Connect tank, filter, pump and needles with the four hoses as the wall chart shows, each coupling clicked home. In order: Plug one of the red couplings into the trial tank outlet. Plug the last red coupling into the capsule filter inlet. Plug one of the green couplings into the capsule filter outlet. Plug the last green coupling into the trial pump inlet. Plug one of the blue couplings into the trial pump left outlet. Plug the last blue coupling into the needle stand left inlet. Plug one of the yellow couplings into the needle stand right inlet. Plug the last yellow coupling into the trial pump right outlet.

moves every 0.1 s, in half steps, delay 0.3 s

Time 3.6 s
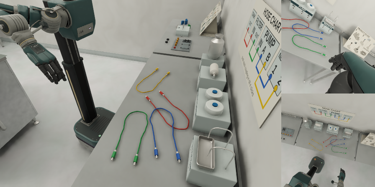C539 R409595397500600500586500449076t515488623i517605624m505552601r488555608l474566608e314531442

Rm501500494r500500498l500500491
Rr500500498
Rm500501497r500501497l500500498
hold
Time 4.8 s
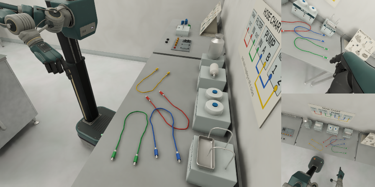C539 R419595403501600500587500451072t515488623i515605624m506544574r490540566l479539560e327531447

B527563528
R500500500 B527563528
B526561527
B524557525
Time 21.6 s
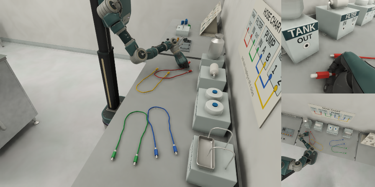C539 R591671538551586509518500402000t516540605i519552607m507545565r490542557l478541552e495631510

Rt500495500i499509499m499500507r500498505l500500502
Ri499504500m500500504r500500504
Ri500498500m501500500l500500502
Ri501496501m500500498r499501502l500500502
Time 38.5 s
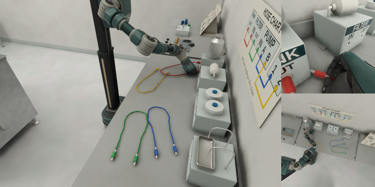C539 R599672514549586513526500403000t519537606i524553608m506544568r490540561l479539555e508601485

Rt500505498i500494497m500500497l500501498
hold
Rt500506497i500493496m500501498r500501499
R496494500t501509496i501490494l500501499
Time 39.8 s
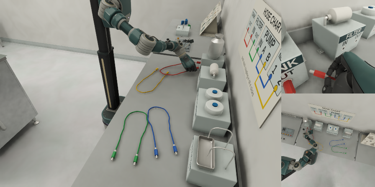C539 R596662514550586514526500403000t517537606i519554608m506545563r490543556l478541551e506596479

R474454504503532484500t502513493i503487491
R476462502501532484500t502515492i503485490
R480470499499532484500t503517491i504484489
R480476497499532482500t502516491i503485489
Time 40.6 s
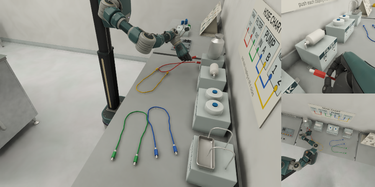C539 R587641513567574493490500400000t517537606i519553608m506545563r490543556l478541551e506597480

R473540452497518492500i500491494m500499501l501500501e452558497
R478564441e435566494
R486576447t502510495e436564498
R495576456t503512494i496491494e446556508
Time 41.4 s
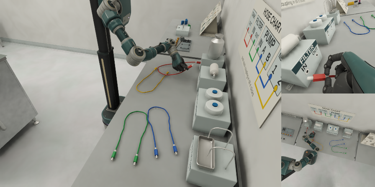C539 R580658496571566477469500405000t516538606i522553609m506545563r489543556l478542551e489620483

R502514496t504512494i502488492m500501499r500500499l500500499
Rt504509496i502490494
hold
Rl500500501
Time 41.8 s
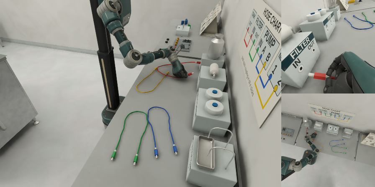C539 R581665493571566477469500405000t515538606i519553609m506545563r489543556l478542551e486624486

Rm500500501
hold
hold
R500496504
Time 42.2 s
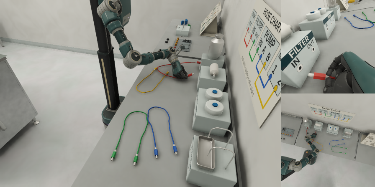C539 R581666493571566477469500405000t515537606i519553609m506546563r490543555l477542551e486624486

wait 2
R498500502
hold
R502500498500502498500
R507500491502506500500e503506508
R513502485504508500500e505510518
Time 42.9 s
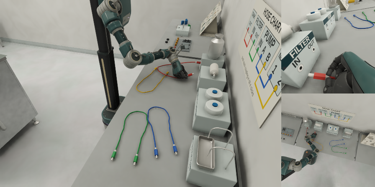C539 R581666493571566477469500405000t515537606i519553609m506546563r490543555l477542551e486624486

R519502483504508500500e506514524
R521502483502508500500e506512526
R519502489e507510522
R518500495e509504515
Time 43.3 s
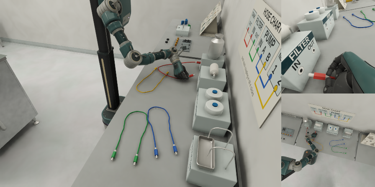C539 R584666490570567475465502406000t515537606i519553609m506546563r490543555l477542551e487626489

R514498497
R512498497
R510498499
R506494504504504506500
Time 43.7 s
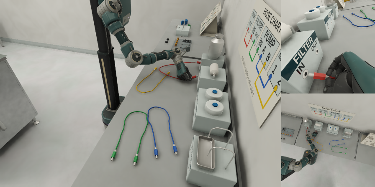C539 R588666488570567474463503407000t515537606i519553609m506546563r490543555l477542551e489627492

R501486508509510517500
R499478512512514529500
R499472514515518537500t504511494i502489492
R503470514517520539500t504513493i502487491r500500501e564462528
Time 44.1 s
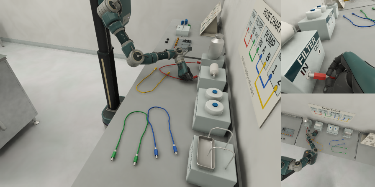C539 R588666488565571474460503409000t515537606i519553609m506546563r490543555l477542551e492626494

R505472514517518537500t505515492i503485490e566454526
R505478510512514527500t505516490i503484488
Rt505518489i503482487
Rt505519488i504482486
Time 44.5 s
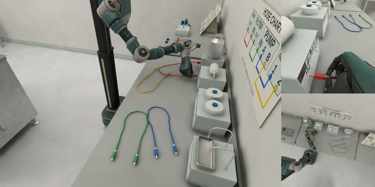C539 R588661491539589476447501415000t515538606i519553609m506546563r490543556l477542551e503620499

hold
hold
R506496498506500498500
R512496495512500497500
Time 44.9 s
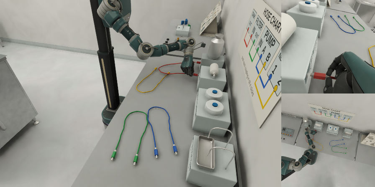C539 R588660491536591477445500416000t514538606i519553608m506546563r490543556l477542551e506618501

R516496493514500495500
R518496495514500493500
R520496495512500493500
R522496493512500495500
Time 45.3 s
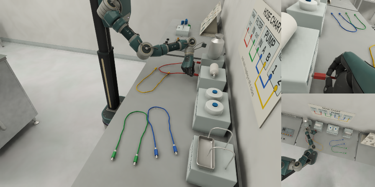C539 R589660491536592483445506417000t514538606i519553608m506546563r490543556l477542551e506617500

R522496493510500495500
R520494495508500495500
hold
hold
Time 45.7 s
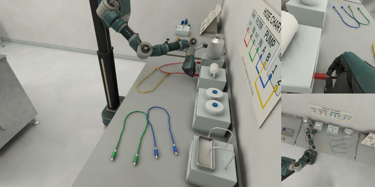C539 R590661490539592491445515418000t514538606i519554608m506546563r490543556l477542551e506617500

R512494497
R506496498
R500498500
R498498500
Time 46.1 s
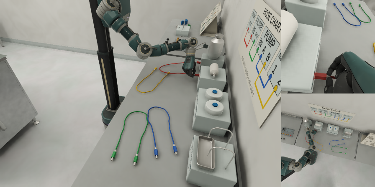C539 R590661490540591492445517418000t514539606i519554608m506546563r490543556l477542551e505617499

R496498502
R496498502
hold
hold
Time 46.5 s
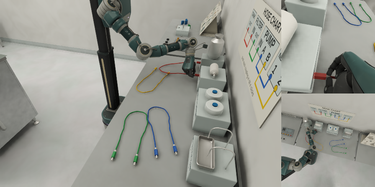C539 R590661490540591492446517418000t514538606i519554608m506546563r490543556l477542551e504618499

Rt506515491i504484489m500499501l501499500
Rt504506497i501494495m500500503r500499502l501500501
Rt503495501i499507499m500497507r500499505l502496505
Rt504490502i499512499m500499506r500498506l501498505
Rt503489501i498513500r500499504
Rt502492500i499508500m500500502l500500502
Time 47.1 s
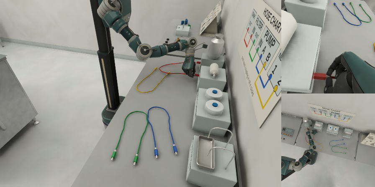C539 R590661490540591492446517418000t515537606i519555608m507544566r490542558l478541553e504618498

Rt501497500i500502501m500500505r500500502l500500502
Rt500501500i500499500
Rr500500502l500500502
Rr500500502
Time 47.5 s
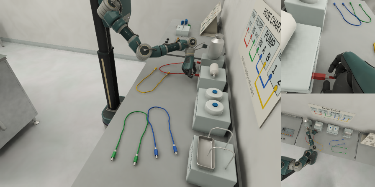C539 R590661490540591492445517418013t518527607i517567607m507543570r490541562l478539557e504619498

hold
R498498502r500499501l501500501
Rr500499501
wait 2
R498494502
R498482502e502480496
R498464502e502462496
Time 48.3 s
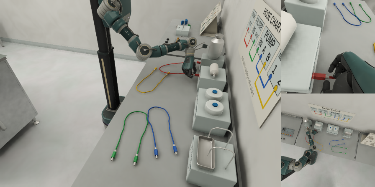C539 R590661490540591492445517418011t518529607i517566608m507544574r490540566l479539560e504619498

R498450502e502452498
R498442504e504452500
R498448502e504454500
R500454502e502456500
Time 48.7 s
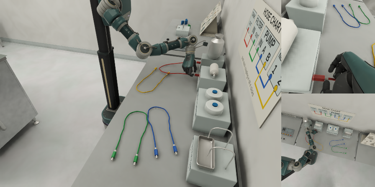C539 R590654490540591492445517418011t518529607i517566608m507544574r490540566l479539560e504613498

R498462502e502458502
R498460502e502458502
R498468502e500460504
R498482502e500472504
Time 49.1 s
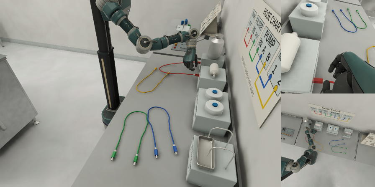C539 R590645490540591492445517418011t518529607i517566608m507544574r490540566l479539560e504604497

hold
R498500504
hold
hold
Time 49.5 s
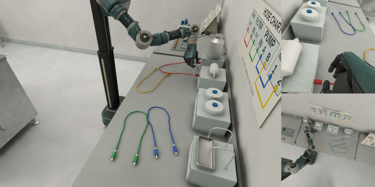C539 R590641490540591492445517418011t518529607i517566608m507544574r490540566l479539560e504598498

R482490507
R463486513
R439488520
R427494523
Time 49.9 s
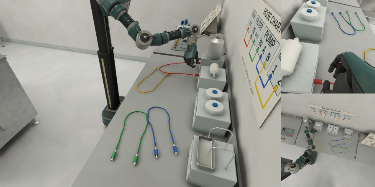C539 R589640491540591492445517418011t518529607i517566608m507544574r490540566l479539560e503599497

R428500525
R435506522e458514473
R449508519e475490460
R463506513e487478457
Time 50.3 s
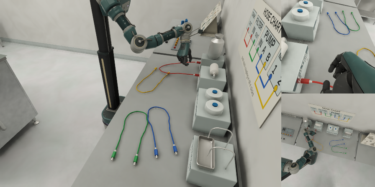C539 R575639495541591492446517418011t518529607i517566608m507544574r490540566l479539560e493605494

R482502507e496484474
hold
R498498504
hold
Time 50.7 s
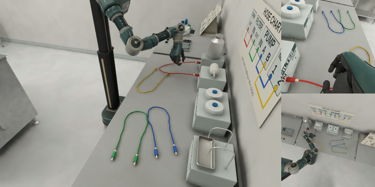C539 R568641497541591492445517418011t518529607i517566608m507544574r490540566l479539560e489603487

B500499500
B500494500
B500485500
B500473500
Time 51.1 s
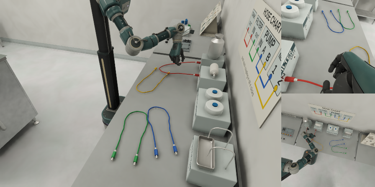C539 R567640497540591492445517418011t518529607i517566608m507544574r490540566l479539560e490603487

B500463500
B500456500
B500451500
B501450499
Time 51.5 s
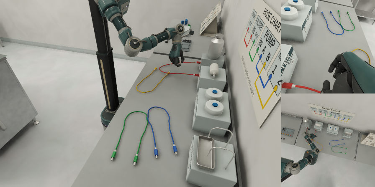C539 R564640487540591492445517418011t518529607i517566608m507544574r490540566l479539560e487603478

B501451499
B500456500
B500462501
B500471500
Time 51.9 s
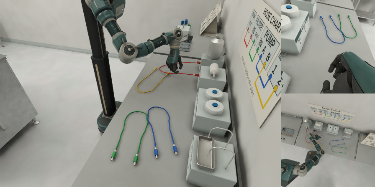C539 R558641468540591492445517418011t518529607i517566608m507544574r490540566l479539560e480603458

R500498506 B500481499
B500491500
B505492500
B513484500
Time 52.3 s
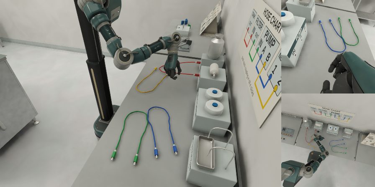C539 R554640456540591492445517418011t518529607i517566608m507544574r490540566l479539560e476603446

B521471500
B528460500
B531454500
B531454500
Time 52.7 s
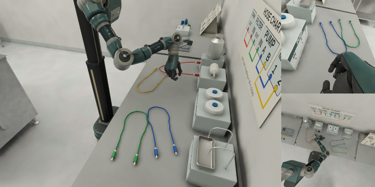C539 R557640448540591492445517418011t518529607i517566608m507544574r490540566l479539560e479603439

B527460500
B521470500
B512483500
hold
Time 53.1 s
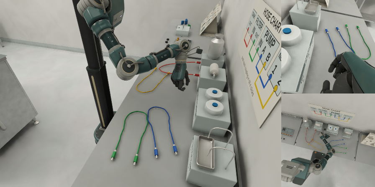C539 R563641425540591492445517418011t518529607i517566608m507544574r490540566l479539560e484603418

hold
hold
hold
hold
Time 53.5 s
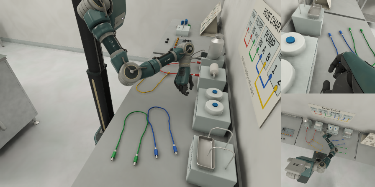C539 R564640424540591492446517418011t518529607i517566608m507544574r490540566l479539560e486603413

hold
hold
hold
hold
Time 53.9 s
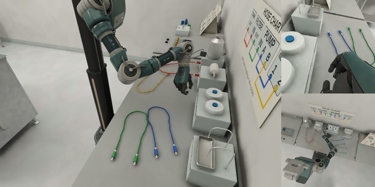C539 R564641423540591492445517418011t518529607i517566608m507544574r490540566l479539560e486603413

hold
R485502487498504500500e493490480
R468506470498510500500e481482463
R449508451496518500500e472472448
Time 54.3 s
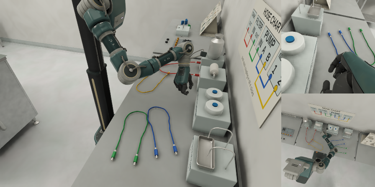C539 R564640423540591492445517418011t518529607i517566608m507544574r490540566l479539560e486603413

R438508442496524498500e466466442
R431508432494530500500e462460438
R444506446496526500500e467472456
R470502472
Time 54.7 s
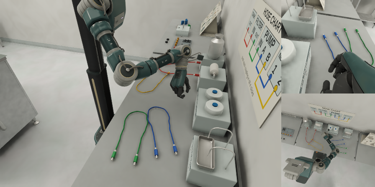C539 R555642414539591485436515424011t518529607i517566608m507544574r490540566l479539560e481598403

hold
hold
hold
hold
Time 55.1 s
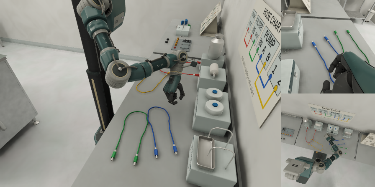C539 R548643406537590480428514432011t518529607i517566608m507544574r490540566l479539560e476594398

hold
R485504487498500494500
R468510470495500488500e447512484
R451516453492502476500e407532488
R440516444488506467500e382546502
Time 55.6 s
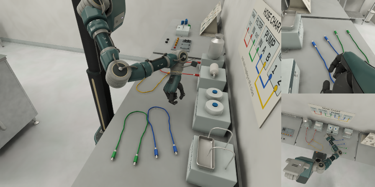C539 R547643405538590479428515432011t518529607i517566608m507544574r490540566l479539560e475594397

R433516434486516469500e381548516
R431514430486524477500e400546529
R431516430489534489500e424542535
R429516431494540496500e446536536
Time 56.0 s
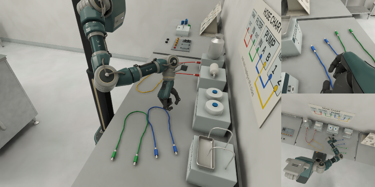C539 R538646395552581473430523433011t518529607i517566608m507544574r490540566l479539560e454602397

R429516431496544500500e463534539
R431516432496548500500e475534542
R433516434496550500500e489534545
R438516438498550500500e503532544
